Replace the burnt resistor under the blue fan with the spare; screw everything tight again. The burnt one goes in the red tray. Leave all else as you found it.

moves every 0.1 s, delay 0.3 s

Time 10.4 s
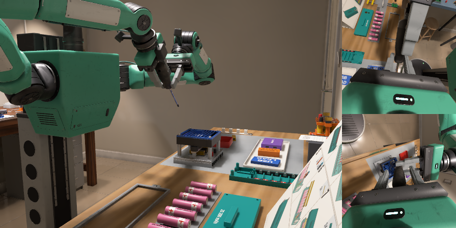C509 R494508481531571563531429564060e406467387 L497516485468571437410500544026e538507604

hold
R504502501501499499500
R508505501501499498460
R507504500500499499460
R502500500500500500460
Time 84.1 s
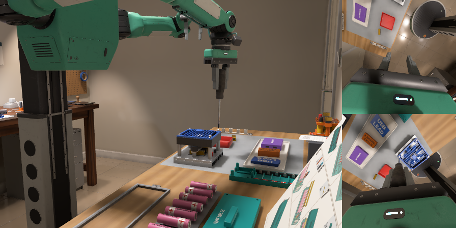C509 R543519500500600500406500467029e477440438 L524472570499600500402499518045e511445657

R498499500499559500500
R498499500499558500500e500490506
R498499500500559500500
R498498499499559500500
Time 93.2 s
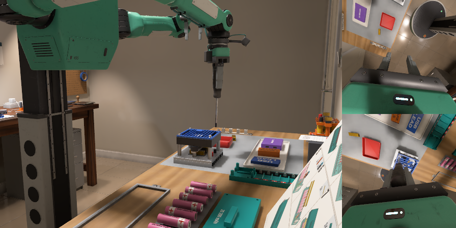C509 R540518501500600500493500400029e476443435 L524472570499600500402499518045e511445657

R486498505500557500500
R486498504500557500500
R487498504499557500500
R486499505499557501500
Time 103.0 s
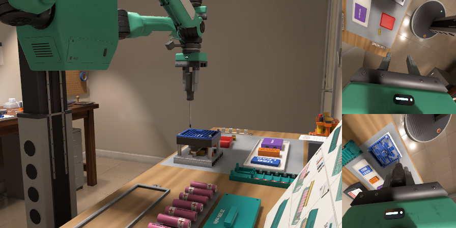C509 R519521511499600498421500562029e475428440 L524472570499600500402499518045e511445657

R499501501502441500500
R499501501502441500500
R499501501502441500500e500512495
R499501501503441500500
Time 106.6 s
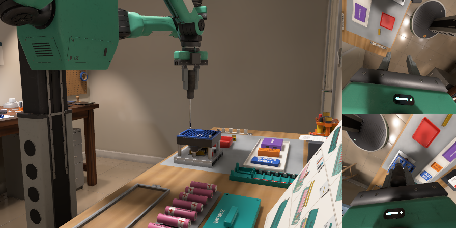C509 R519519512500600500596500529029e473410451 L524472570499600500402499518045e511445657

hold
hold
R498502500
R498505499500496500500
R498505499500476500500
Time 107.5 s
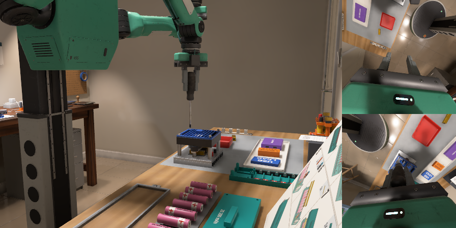C509 R519521512500600499592500539029e473412451 L524472570499600500402500518045e511445657

R499502499502441500500
R499502499502441500500
R499502499502441499500e502517490
R498502500502441499500
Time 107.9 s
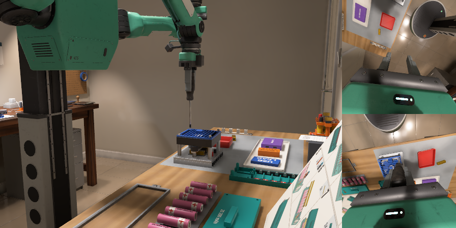C509 R519521512500600499530501596029e474419445 L524472570499600500402499518045e511445657

R499502500502441499500
R499502500502441500500
R500501500502441500500e501515493
R499501500502441500500
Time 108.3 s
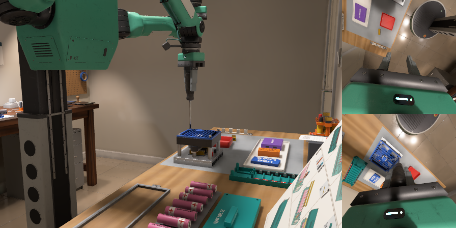C509 R519521511500600499445501584029e475425441 L524472570499600500402500518045e511445657

R499501501502440500500
R499501501502441500500
R499501501502440500500e501513496
R499501501502440500500
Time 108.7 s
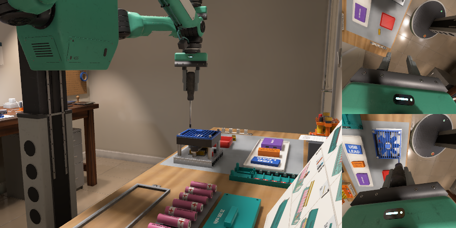C509 R519521511500600499401500511029e475430438 L524472570499600500402499518045e511445657

R498501501502441500500
R498501501502441500500e500510496
R498501501502441500500
R498501501502441500500
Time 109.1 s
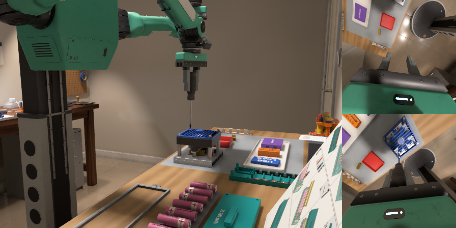C509 R519521511500600499437499422029e475436435 L524472570499600500402499518045e511445657

R498500501501444500500
R498497501501465500500
R498493500501492500500e500497501
R498493500500522500500e500491503
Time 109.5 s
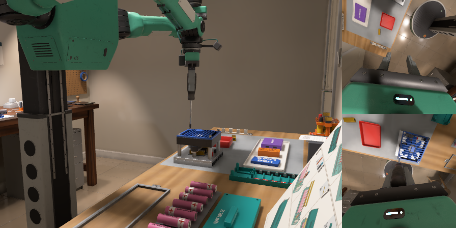C509 R519521511500600499509499400029e475439434 L524472570499600500402499518045e511445657

R498495499500546500500
R498498499500557500500
R499499499500558500500
R499499499499558500500
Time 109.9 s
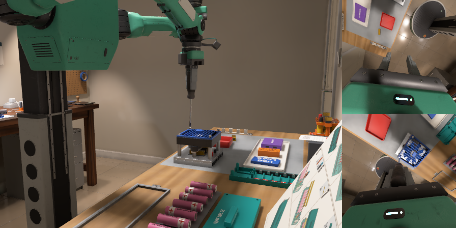C509 R519519512500600500525500403029e475437434 L524472570499600500402499518045e511445657

R498499498499558500500e500491504
R498499499500558500500
R497498500500558500500
R497499499500559500500e500489506
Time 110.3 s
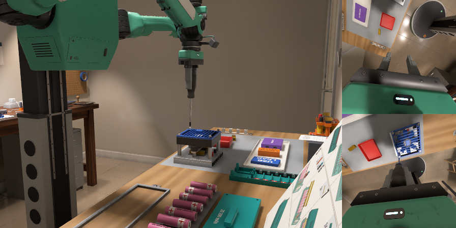C509 R519519511500600500442500419029e475435435 L524472570499600500402499518045e511445657

R498499499500559500500
R498499500499558500500
R498499500499558501500
R498499500499559500500
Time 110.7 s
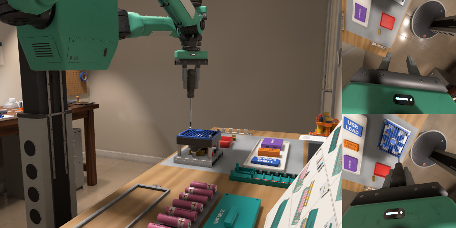C509 R519519511500600500400500505029e474428437 L524472570499600500402499518045e511445657

R498499500499559500500e500486510
R498499500499559500500
R498498500500558500500
R498499500500559500500
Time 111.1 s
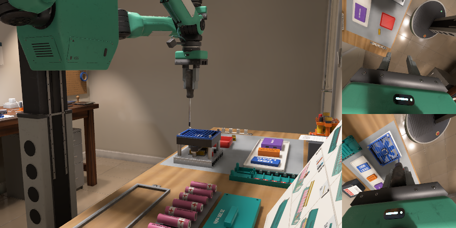C509 R519519511500600500440500580029e474423441 L524472570499600500402499518045e511445657

R499499500499559500500e499484516
R499499500499559500500
R499498500499559500500
R498499500499558500500
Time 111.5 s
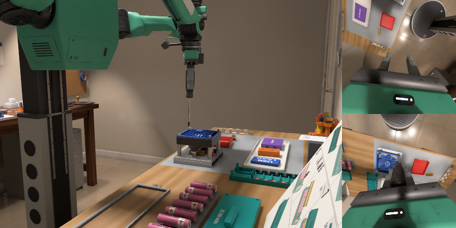C509 R518519512500600501524500597029e474416446 L524472570499600500402499518045e511445657

R499499500499554500500e500494510
R499499500500534500500
R499499499500513500500
R498499498500502500500
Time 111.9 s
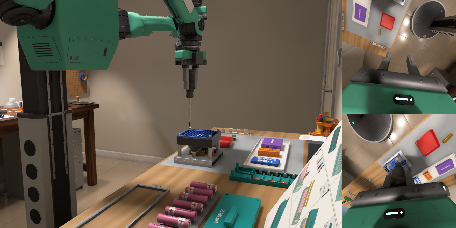C509 R519519512500600500585500553029e473410451 L524472570499600500402499518045e511445657

R498499499
hold
R499502500
R499505500500496500500
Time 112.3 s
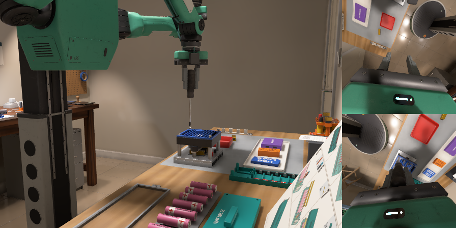C509 R519519512500600500597500525029e473410452 L524472570499600500402499518045e511445657

R498505499501476500500
R498502499501454500500
R498500498500443499500
R498499499501442499500
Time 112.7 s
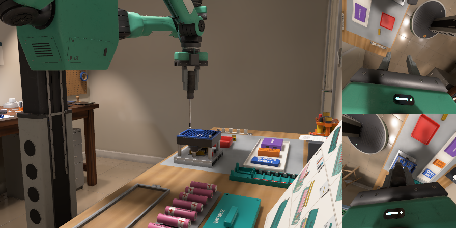C509 R519521512500600500595500531029e473412451 L524472570499600500402499518045e511445657

R498499499501442500500
R499499499500442499500
R499499499501441499500
R499499498501441499500
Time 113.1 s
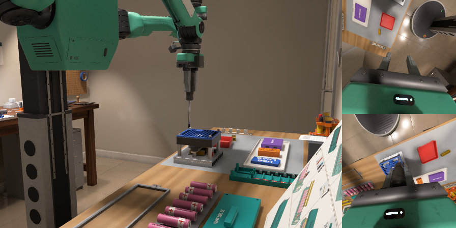C509 R519521512500600500540500592029e475421444 L524472570499600500402499518045e511445657

R499499498500441499500e501513493
R500499498500442499500
R500499499500442499500
R500499499501442498500e501509497
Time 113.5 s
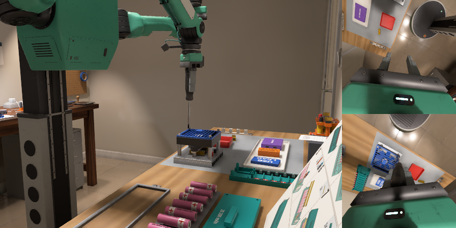C509 R518521512499600501454499589029e475428439 L524472570499600500402500518045e511445657

R500499499501441498500
R501498499501441498500
R501499500501441498500
R501499501502441498500
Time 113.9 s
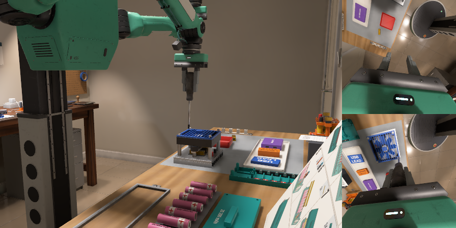C509 R518522511498600500405498532029e475431437 L524472570499600500402499518045e511445657

R500499502502441498500e500507497
R500498502502441499500
R500498503502441499500
R499499502502442499500
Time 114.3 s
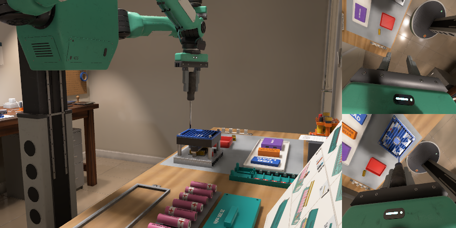C509 R519522511499600499422498438029e475436436 L524472570499600500402499518045e511445657

R498499502503441499500e500506498
R497498502502445500500
R497494501501466501500
R498491500501492501500
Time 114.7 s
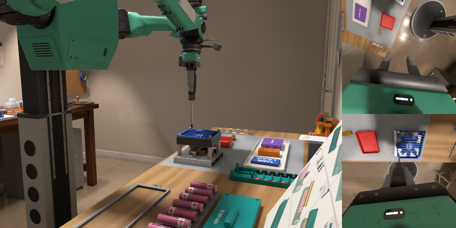C509 R520521511500600498487498401029e476439435 L524472570499600500402499518045e511445657

R498492499501523501500
R499496499500547500500
R499499499499557500500
R498499499499558500500e500492503
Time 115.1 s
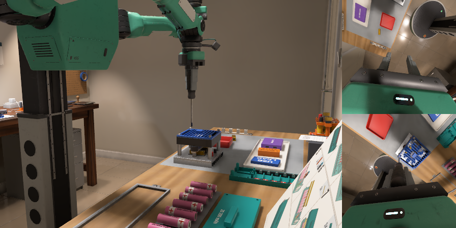C509 R519520512500600500537500407029e475439434 L524472570499600500402499518045e511445657

R498499499499558500500
R498499499500558500500
R498499499500558500500e500492504
R497499499499558500500
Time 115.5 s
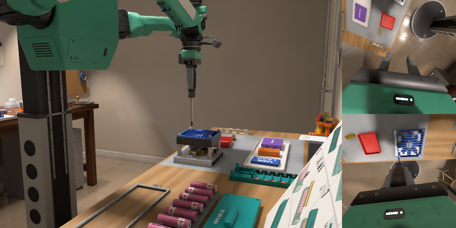C509 R519519511500600500461500408029e475436435 L524472570499600500402499518045e511445657

R497499500499559500500
R498499500500559500500
R498499500500558500500e500489506
R498498499499559500500
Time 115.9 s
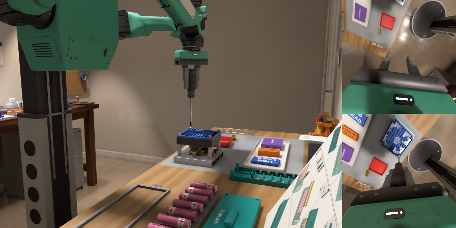C509 R519519511500600500402500482029e475431437 L524472570499600500402499518045e511445657

R498498500499559500500
R498499500499558500500
R498499500500558500500e500487510
R498499500500559500500
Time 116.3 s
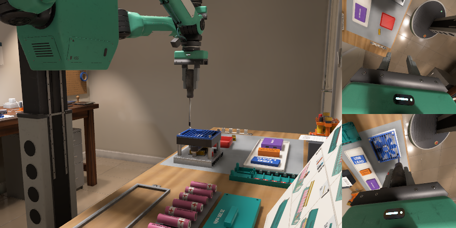C509 R519519511500600500417500556029e475427438 L524472570499600500402499518045e511445657

R498499500499559500500
R499499500499558500500
R499499500499558500500
R499499499499558500500e498484516
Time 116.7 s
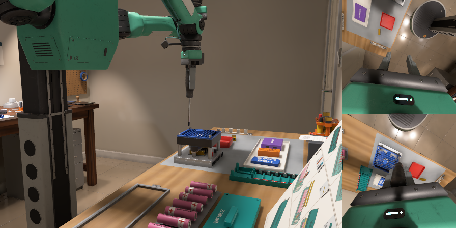C509 R519519512500600501491499600029e474421442 L524472570499600500402499518045e511445657

R499499499499559500500
R499498500500555500500
R499498500500534500500
R498499499500512500500
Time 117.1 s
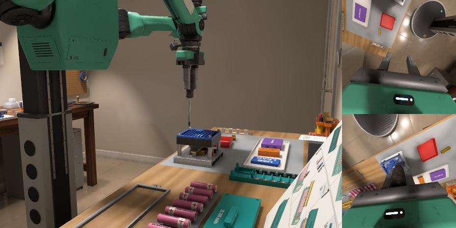C509 R519519512500600500571500570029e473414448 L524472570499600500402499518045e511445657

hold
hold
R499502500
R499505501500496500500
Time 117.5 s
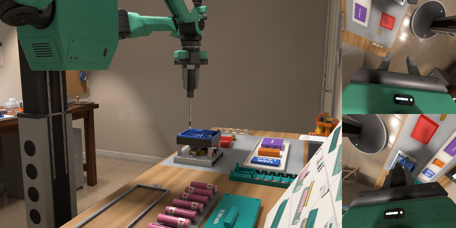C509 R519519512500600500597500524029e472409452 L524472570499600500402499518045e511445657

R498505500500475500500
R498502499501453500500
R498500498501443500500
R498500498501442500500
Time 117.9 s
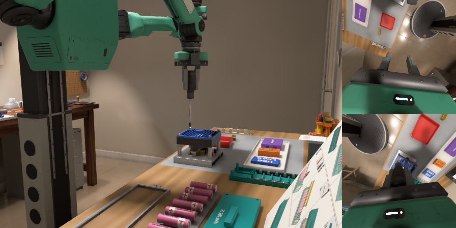C509 R519520512500600500596500527029e473410453 L524472570499600500402499518045e511445657

R497499499500442500500e503517489
R497499499500442500500
R498499499500442499500
R499499499501442499500e502515492
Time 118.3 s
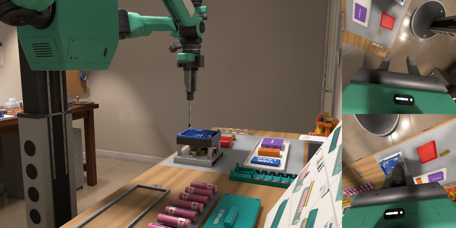C509 R519521512500600501539499592029e474420444 L524472570499600500402499518045e511445657

R499498498501441499500
R500498498501441499500
R500499498500441499500
R500499499500442499500e502511498
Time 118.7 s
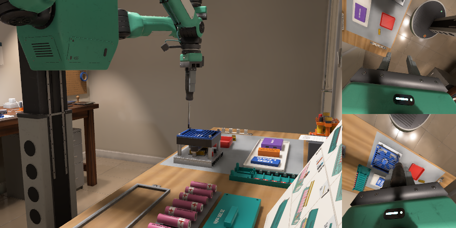C509 R519521512500600500464500593029e475425441 L524472570499600500402500518045e511445657

R500499499501442498500
R500499500501441498500
R500499501501441498500e501511497
R500499501502441499500
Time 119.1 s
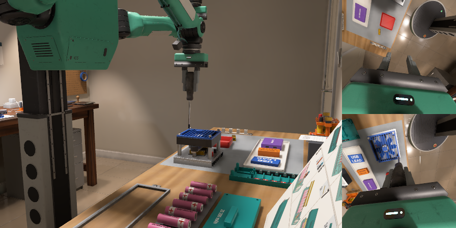C509 R519521511498600500405499532029e475431438 L524472570499600500402499518045e511445657

R500498501502442499500e500510496
R499499501502442499500
R499499502502441499500e500508497
R499499502502441499500
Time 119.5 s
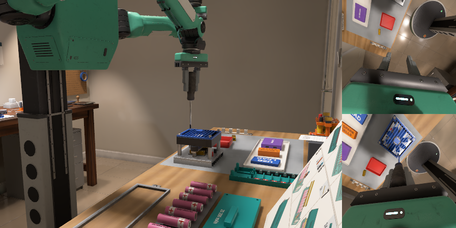C509 R519521511499600499422498438029e475436436 L524472570499600500402499518045e511445657

R498499502502441500500
R498498501502445501500
R498494502502466501500e500503499
R498491502502492500500e499496499
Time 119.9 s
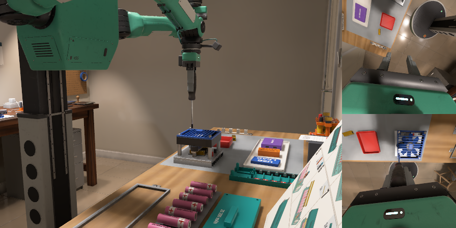C509 R519521511500600498499498400029e476439435 L524472570499600500402499518045e511445657

R498492500501523500500e499494500
R498496498500547500500e500494502
R498499498499557500500e500495502
R498499499500558501500
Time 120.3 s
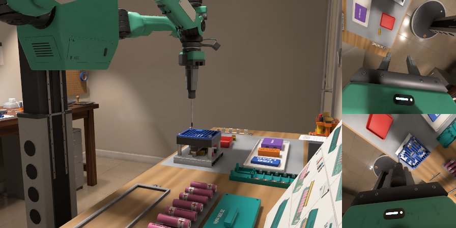C509 R519519512500600500533500406029e475438434 L524472570499600500402499518045e511445657

R498499500500558500500e500493503
R498498499499558500500
R498499499499558500500
R498499499500559500500e500490505
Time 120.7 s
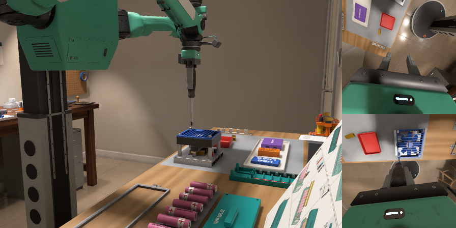C509 R519519512500600500461500408029e475436435 L524472570499600500402499518045e511445657

R498499499500559500500
R498499500499558500500
R498499500499558500500
R498499500500559500500
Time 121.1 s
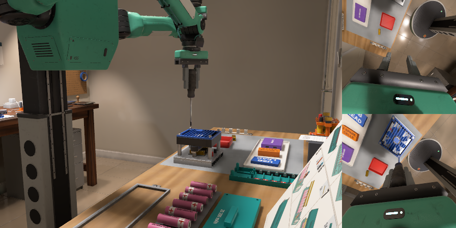C509 R519519511500600500402500483029e475430437 L524472570499600500402499518045e511445657

R497498500500558500500e499487507
R498498500499558500500
R498499500499559500500
R498499500499559500500
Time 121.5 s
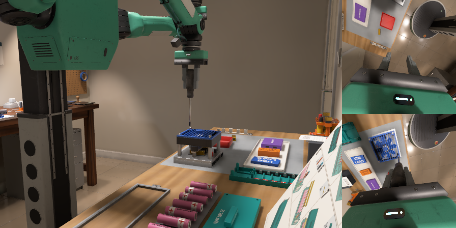C509 R519519512500600500417500556029e475427438 L524472570499600500402499518045e511445657

R499499500499558500500e499485513
R499499500499558501500
R499499500500558500500
R499499500499559500500
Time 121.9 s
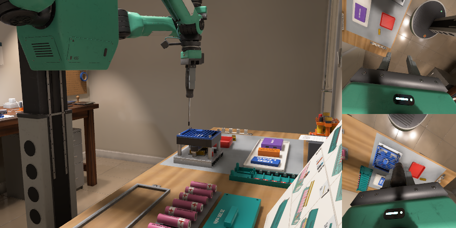C509 R519519512500600500502500600029e474418444 L524472570499600500402499518045e511445657

R498499499499559500500
R499498499499555500500
R499498500500534500500e500495507
R499499500500512500500
